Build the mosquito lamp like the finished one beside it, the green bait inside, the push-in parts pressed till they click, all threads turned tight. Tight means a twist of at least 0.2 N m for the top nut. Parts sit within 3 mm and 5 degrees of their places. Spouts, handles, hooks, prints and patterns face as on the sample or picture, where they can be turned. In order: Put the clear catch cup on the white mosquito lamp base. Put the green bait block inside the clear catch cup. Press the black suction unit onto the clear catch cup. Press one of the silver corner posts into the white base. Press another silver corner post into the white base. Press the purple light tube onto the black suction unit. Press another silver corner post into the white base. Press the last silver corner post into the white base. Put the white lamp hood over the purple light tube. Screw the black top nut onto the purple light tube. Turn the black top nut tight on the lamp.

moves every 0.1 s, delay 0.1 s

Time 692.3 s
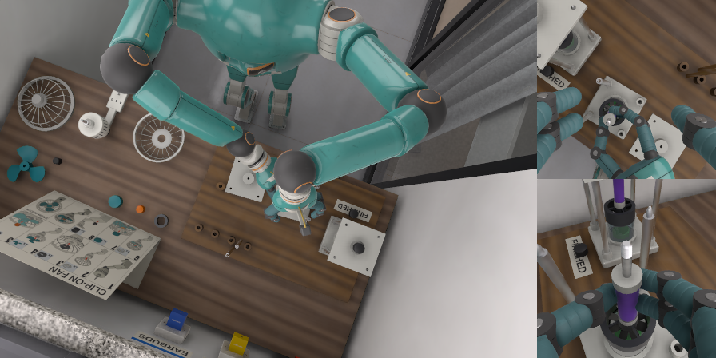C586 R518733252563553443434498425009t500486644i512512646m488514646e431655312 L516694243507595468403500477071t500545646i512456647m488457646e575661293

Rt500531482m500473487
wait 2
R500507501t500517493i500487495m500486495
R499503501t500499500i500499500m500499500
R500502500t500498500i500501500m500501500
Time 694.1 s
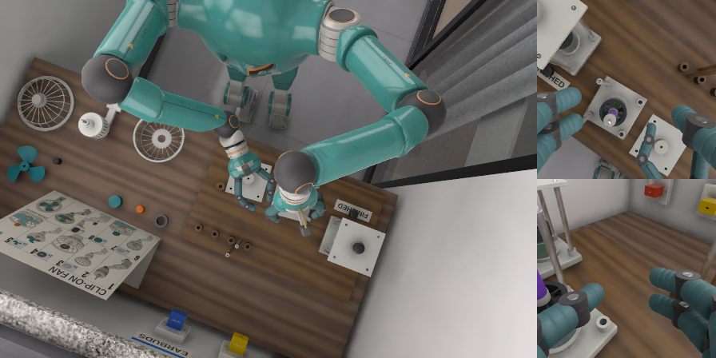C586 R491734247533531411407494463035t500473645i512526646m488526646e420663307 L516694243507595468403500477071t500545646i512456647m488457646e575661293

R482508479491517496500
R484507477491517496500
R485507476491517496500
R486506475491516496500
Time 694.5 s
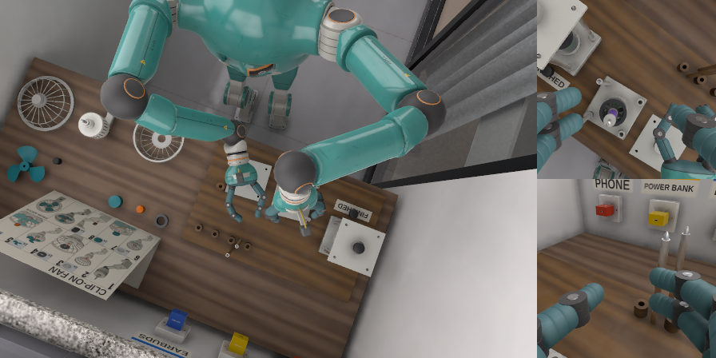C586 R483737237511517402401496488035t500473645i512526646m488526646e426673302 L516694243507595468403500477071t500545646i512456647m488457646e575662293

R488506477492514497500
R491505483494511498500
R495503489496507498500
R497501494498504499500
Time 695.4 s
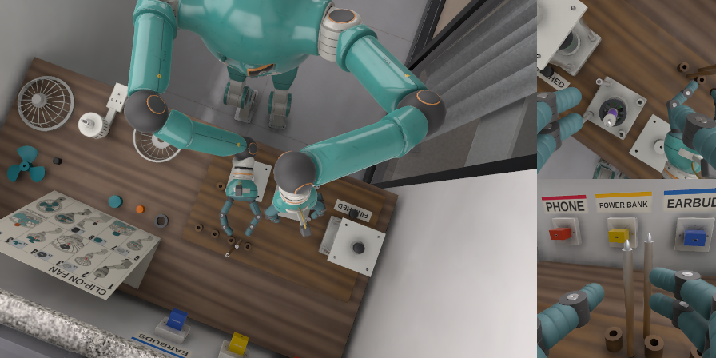C586 R478739228493507401400500507035t500473645i512526646m488526646e431682299 L516694243507595468403500477071t500545646i512456647m488457646e575662293

R498500482
R498500479t500504500i500496500
R499500481t500504500i500496500m500495500
R500500489t500504500i500496500m500495500
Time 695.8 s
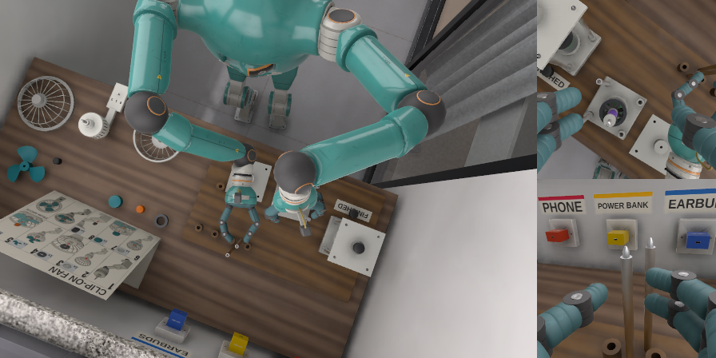C586 R477739222493507401400500507028t500477645i512523646m488522646e431683299 L516694243507595469403500477071t500545646i512456647m488457646e575662293

Rt500504500i500496500
R500500500t500504500i500496500m500495500
Rt500504500i500496500m500495500
Rt500504500i500496500m500495500
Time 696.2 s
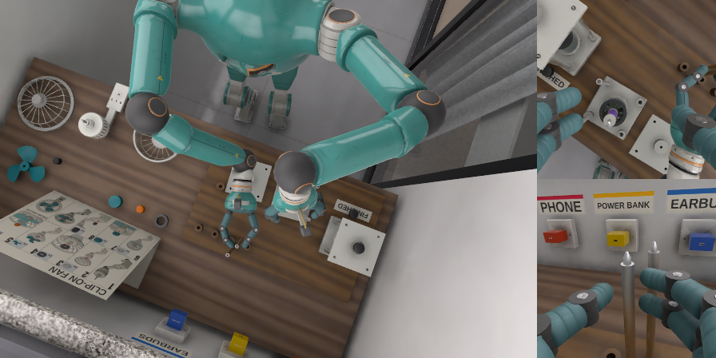C586 R477739219493507401400500507017t500482645i512518646m488516646e431684298 L516694243507595468403500477071t500545646i512456647m488457646e575662293

Rt500504500i500496500m500495500
Rt500504500i500496500m500495500
Rt500504500i500496500m500495500
Rt500499500i500496500m500499500
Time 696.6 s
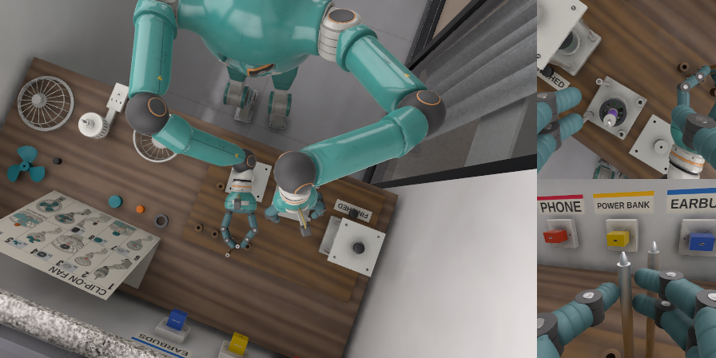C586 R477739219493507400400500507009t500486645i512513646m488511647e431684298 L516694243507595469403500477071t500545646i512456647m488457646e575662293

Rt500499500i500496500
Rt500503499i500499500m500497499
Rt500509497i500497499m500494498
Rt500513495i500494497m500491496
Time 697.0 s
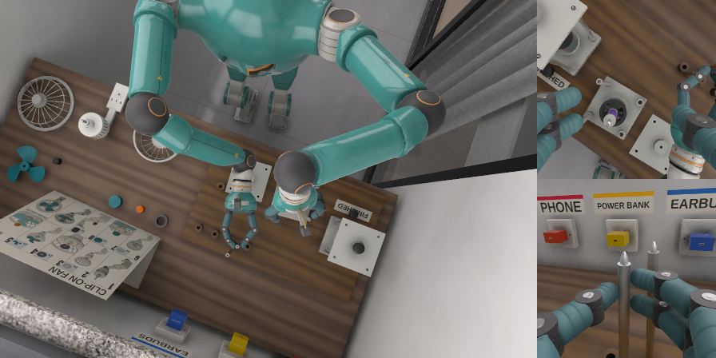C586 R477739219493507400400500507008t500485646i512511647m488510647e431684298 L516694243507595469403500477071t500545646i512456647m488457646e575662293

hold
Ri500492497m500491497
Ri500493497m500491497
hold
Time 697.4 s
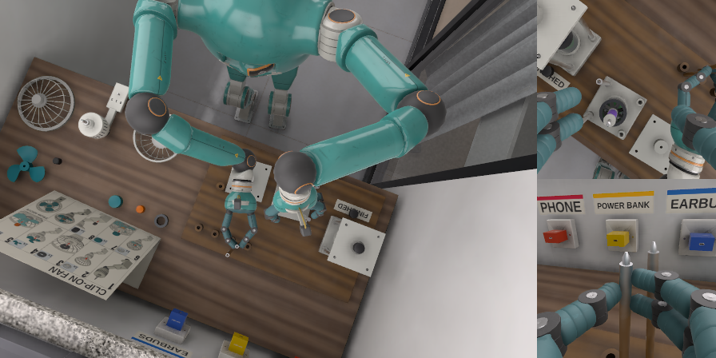C586 R477739219493507400400500507005t500488645i512511646m488509647e431684298 L516694243507595469403500477071t500545646i512456647m488457646e575662293

R500499500m500491496
R501492501500499500500
R504484504500497500500
R510483510500492500500
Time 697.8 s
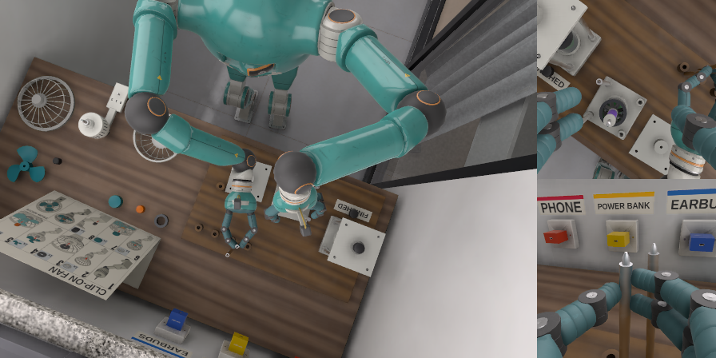C586 R477736220494507400400500506005t500488645i512511646m488509647e430681299 L516694243507595469403500477071t500545646i512456647m488457646e575662293

R516488517500487501500
R519492521499484502500
R521494522499482502500
R522495521500482502500
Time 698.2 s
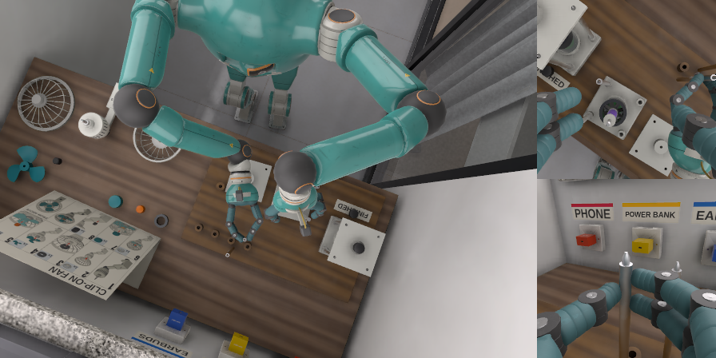C586 R485731227514506401401498486005t500488645i512511646m488509647e426675301 L516694243507595469403500477071t500545646i512456647m488457646e575662293

R522494521500482502500
R522494522499482502500
R522495522499482502500
R521495520500483502500
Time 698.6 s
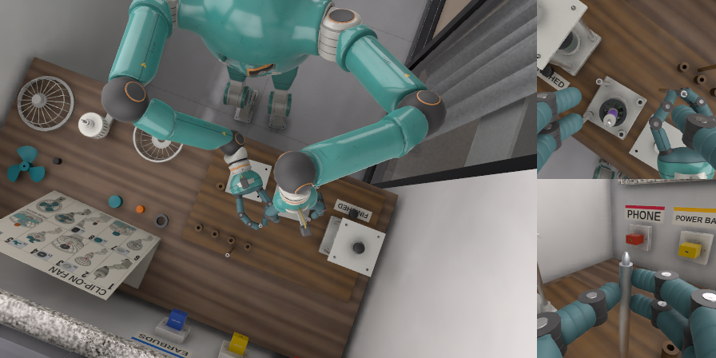C586 R494729236536507407407495464005t500488645i512511646m488509647e423672303 L516694243507595469403500477071t500545646i512456647m488457646e575662293

R519496518500485501500
R514497514500489501500
R508498508500493501500
R505498504500496500500
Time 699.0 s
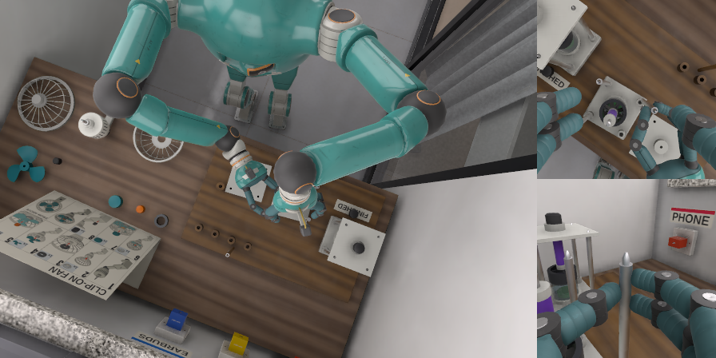C586 R502728243555507417417493445005t500488645i512511646m488509647e420670304 L516694243507595469403500477071t500545646i512456647m488457646e575662293

R503499502500498500500
R501500500500499500500
hold
hold
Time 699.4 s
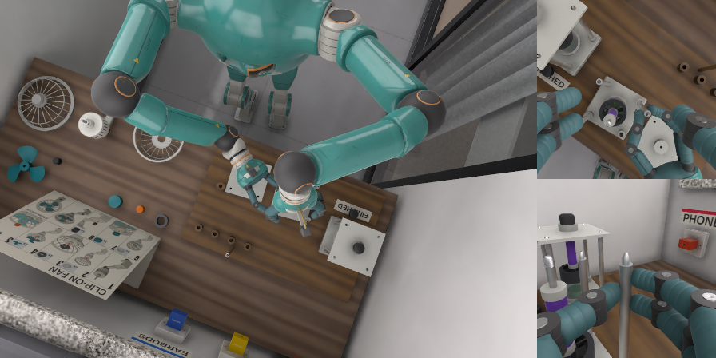C586 R504727245558507419419493441005t500488645i512511646m488509647e420670304 L516694243507595469403500477071t500545646i512456647m488457646e575662293

hold
R498504499
R496507499501500500500
R497509499
R499508499
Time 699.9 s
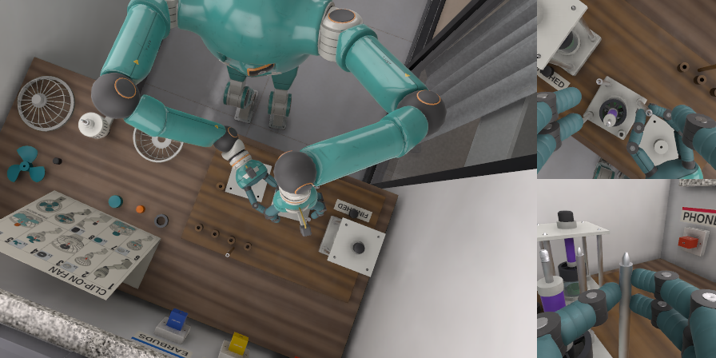C586 R503729244558508419419493441005t500488645i512511646m488509647e419671304 L516694243507595469403500477071t500545646i512456647m488457646e575662293

R500505500
hold
hold
R500503500t500518491i500486494m500485493
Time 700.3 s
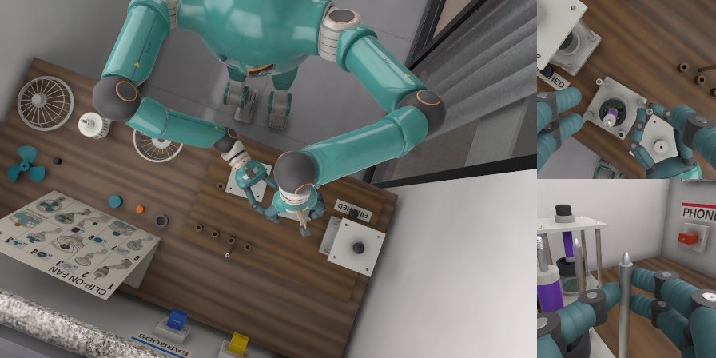C586 R503731244558508419419493441005t500488645i512511646m488509647e419672303 L516694243507595469403500477071t500545646i512456647m488457646e575662293

R501508500t500528483i500478488m500476487
R500511500t500532480i500475486m500473485
R500509500
R500509500501500500500
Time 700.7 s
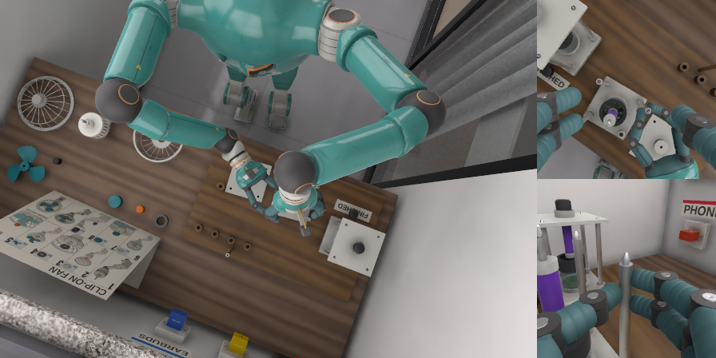C586 R503733244558508419419493441003t500489644i512510646m488508646e419674302 L516694243507595469403500477071t500545646i512456647m488457646e575662293

R500510500
R499511500t500530481
R500511500
hold
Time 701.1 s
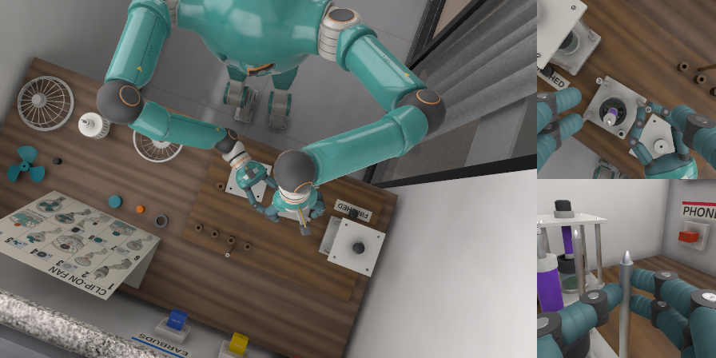C586 R503734244558506419419493442003t500489644i512510646m488508646e419676302 L516694243507595468403500477071t500545646i512456647m488457646e575662293

hold
R500506500t500517492i500487495m500486494
R500502500t500499500i500499500m500499500
R500501500t500498500i500501500m500501500
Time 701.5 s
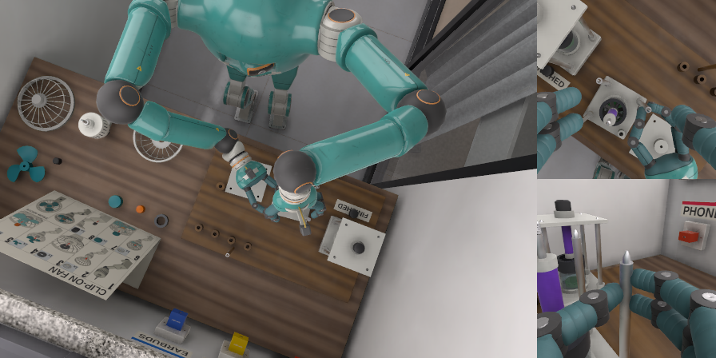C586 R503734244558507419419494441004t500489645i512511646m488509647e419675302 L516694243507595469403500477071t500545646i512456647m488457646e575662293

R499501501t500497500i500502500m500502500
R494500507t500497499i500504499m500503499
R487499510t500492500i500508500m500511500
R475499502500500499500t500488501i500513500m500515500
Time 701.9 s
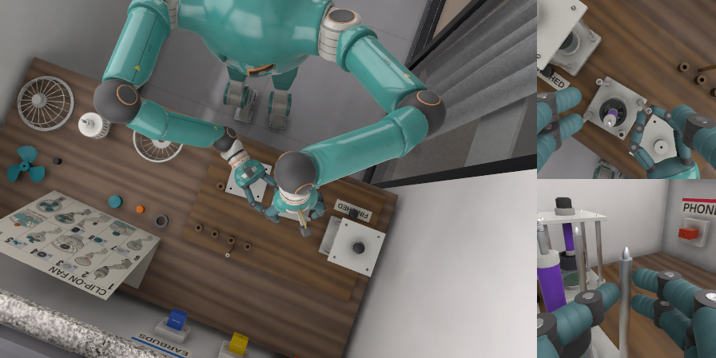C586 R500734247558508419419494441013t500484644i512515646m488513646e417674303 L516694243507595469403500477071t500545646i512456647m488457646e575662293

R465502489500500498500
R461505477501500498500t500493501
R463506469501501498500e463517506
R463507465501501498500
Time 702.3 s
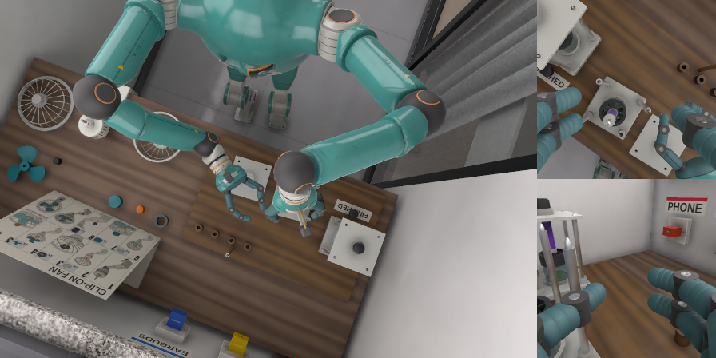C586 R487735240558508419419496441034t500474645i512525646m488525647e407676305 L516694243507595468403500477071t500545646i512456647m488457646e575662293

R462507465501501498500
R464506468501500498500
R468506471501500498500
R477504478
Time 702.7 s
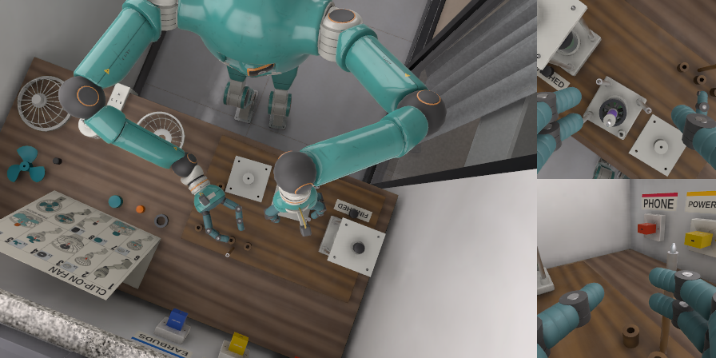C586 R469738224558507419418499442035t500473646i512526646m488526647e392685308 L516694243507595468403500477071t500545646i512456647m488457646e575662293

R485502486
R493501493
R497501497
hold
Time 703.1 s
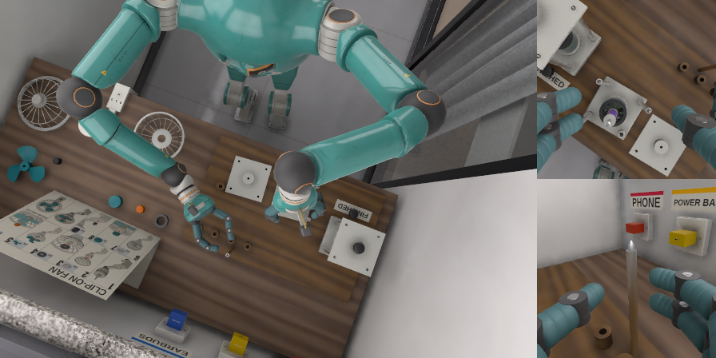C586 R465739220558507419418500442035t500473646i512526646m488526647e390687308 L516694243507595468403500477071t500545646i512456647m488457646e575662293

hold
R500500500
hold
R501500498t500505500i500496500m500496500
R504500493m500495500
R508500487t500505500i500496500m500495500
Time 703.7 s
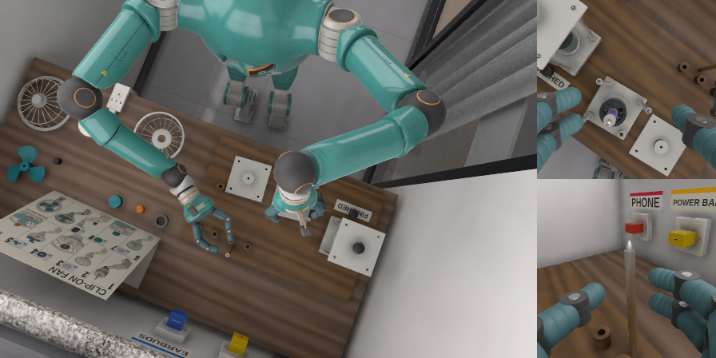C586 R465739220557507418418500442032t500475646i512524646m488524647e391688308 L516694243507595468403500477071t500545646i512456647m488457646e575662293

R509500485t500505500i500496500m500495500
R508499486t500505500i500496500m500495500
R505500492t500505500i500496500m500495500
R502500497t500505500i500496500m500495500
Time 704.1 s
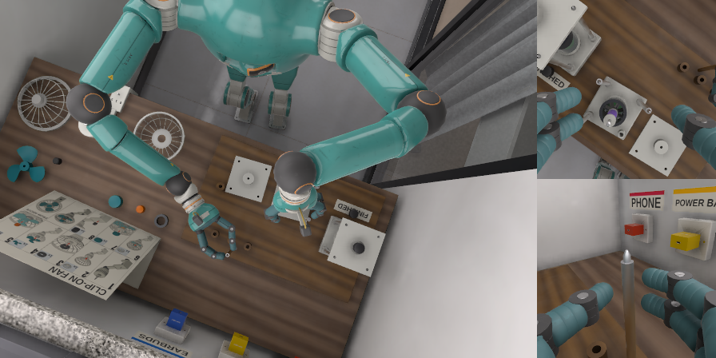C586 R468739214558507418418500442019t500482646i512519646m488518647e395690305 L516694243507595469403500477071t500545646i512456647m488457646e575662293

Rt500505500i500496500m500495500
Rt500505500i500496500m500495500
Rt500505500i500496500m500495500
Rt500505500i500496500m500495500
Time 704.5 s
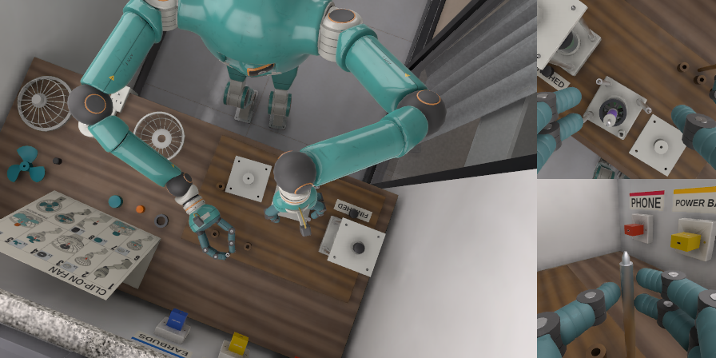C586 R469739214557507418418500442010t500487646i512515646m488513647e395690305 L516694243507595468403500477071t500545646i512456647m488457646e575662293

Rt500501500i500496501m500499500
Ri500496500
Rt500503499i500499500m500497499
Rt500508497i500498498m500494498
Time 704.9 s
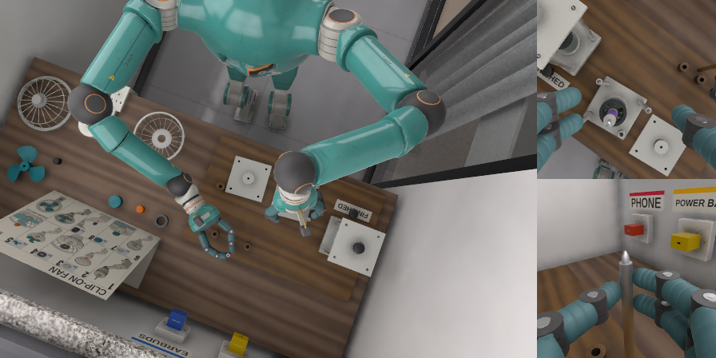C586 R469739214557507418418500442007t500488646i512512647m488512647e395690305 L516694243507595469403500477071t500545646i512456647m488457646e575662293

R500498500t500512495i500495497m500491497
R500491501t500513494i500492496m500490496
R503483504e501484503 Le500500500
R511478515t500511495m500490496
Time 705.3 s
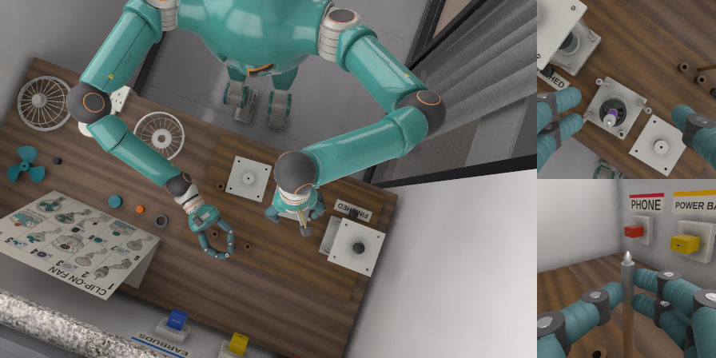C586 R469735214557507418418500442004t500490645i512512646m488511647e395687306 L516694243507595469403500477071t500545646i512456647m488457646e575662293

R520479527
R526485535
R529491539
R530496541e518483499
